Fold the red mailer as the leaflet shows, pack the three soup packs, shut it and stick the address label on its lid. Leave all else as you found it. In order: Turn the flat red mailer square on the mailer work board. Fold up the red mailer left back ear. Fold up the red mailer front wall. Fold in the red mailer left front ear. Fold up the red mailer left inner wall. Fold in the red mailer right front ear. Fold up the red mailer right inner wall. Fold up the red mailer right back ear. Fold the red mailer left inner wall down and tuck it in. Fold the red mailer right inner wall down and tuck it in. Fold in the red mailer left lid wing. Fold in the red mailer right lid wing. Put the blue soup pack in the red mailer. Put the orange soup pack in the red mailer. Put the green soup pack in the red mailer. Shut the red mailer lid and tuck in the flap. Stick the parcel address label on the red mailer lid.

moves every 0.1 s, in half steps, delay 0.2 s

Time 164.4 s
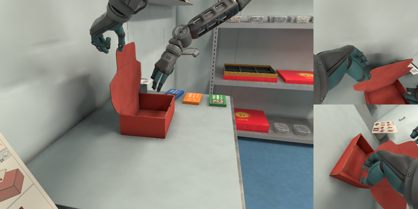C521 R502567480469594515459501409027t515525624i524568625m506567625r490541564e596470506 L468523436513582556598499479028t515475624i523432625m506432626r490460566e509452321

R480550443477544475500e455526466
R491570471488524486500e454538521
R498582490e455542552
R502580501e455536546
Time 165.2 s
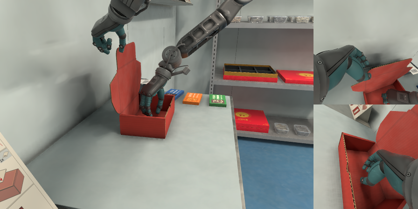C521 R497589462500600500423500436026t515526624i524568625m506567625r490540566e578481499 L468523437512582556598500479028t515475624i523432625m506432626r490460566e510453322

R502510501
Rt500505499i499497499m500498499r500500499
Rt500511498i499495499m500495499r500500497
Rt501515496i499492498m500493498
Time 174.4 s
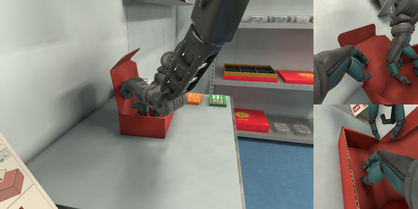C521 R496593461500600500423500437025t515528624i524568626m506567625r490540566e575483499 L480567440457571556543571444030t515475624i524431625m507430625r490460566e531479353

Rt499490501i500499500 L513502441500552498500
L511502450500538498500m500500501
L508500473502520500500m500502499
hold
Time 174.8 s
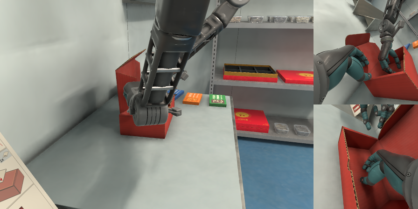C521 R496593461500600500423501437026t515527624i524568625m506567625r490540566e575483499 L484567428480571568519571432031t515475624i524431625m507428626r490460566e514474340

Ri500501500 L502502501
Lm500501500
hold
hold
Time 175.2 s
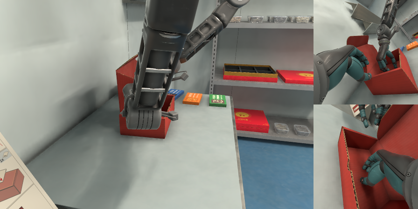C521 R496593461500600500423500437026t515526624i524567625m506567625r490540566e575483499 L485567426483570569516571432030t515475624i524431625m507430625r490460566e510473339

hold
L504502501
hold
Rt499492501
hold
Rt499492502
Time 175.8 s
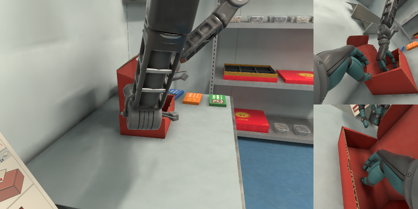C521 R496593461500600500423500437026t515526624i524567625m506567625r490540566e575483499 L485568426483570569516571432030t515475624i524431625m506431625r490460566e510473339

R502500501500500500500t499493502
Ri499500501
hold
Rt500501500i500499500
Rt500502499
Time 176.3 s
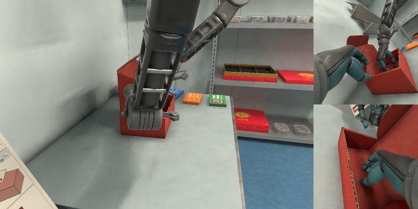C521 R496592461501600500422501437031t515521626i523568626m506567625r490540566e575483498 L485568426483570569516571432030t515475624i524431625m506431625r490460566e510473339

R500500500500500500500t500503499
Rt500504499
Rt500504500
hold
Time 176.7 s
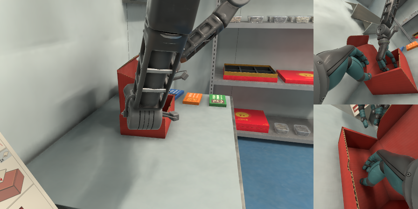C521 R496592461501600500422501437029t515523625i524567626m506567625r490540566e575483498 L485568426483570569516571432030t515475624i524431625m506431625r490460566e510473339

hold
Rt500499500i500502500m500502500 L530500503493496498500
R500498502 L556498509484492494500
R509482504500498500500i500502500 L551500531466488486500
R512466507 L522502556448484482500
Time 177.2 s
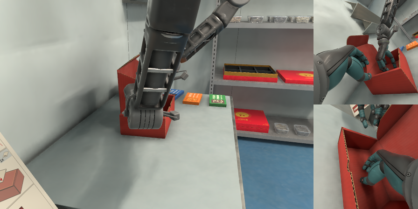C521 R496592461500600500422500437026t515526625i524567626m506567625r490540566e575483498 L487568427483571568517570431030t515475624i524431625m506431625r490460566e512472338

R518448516 L511500569441484479500
R529430526500498500500e563466514 L515502570441484477500
R538416536e570458526 L512508569443484477500
R539412552500498500500 L507530564450486481500
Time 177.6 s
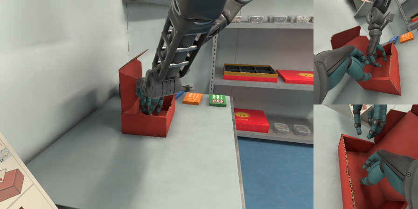C521 R498585463500600500423500436029t515525625i524569626m506569625r490540566e581479498 L494568436488591539532541415030t515475624i524431625m506431625r490460566e523469337

R540416571 L501552557459490485500
R535438594498498500500 L500570549477494491500
R530464608497496503500e530466616 L495574538
R514484585489492507500e502480637 L495554522
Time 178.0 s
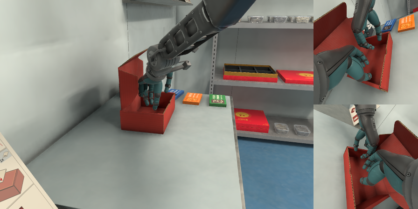C521 R506567474500600500424500435029t515525625i524569626m506569625r490540566e596469505 L497575448499600503544503410030t515475624i524431625m506431625r490460566e542478358

R501496555484488510500e476488638 L498530511
R495500538480486511500e458488634 L501520504
R495500540480486511500e449484623 L499518502
R496502544482486511500e456486593 L499516504
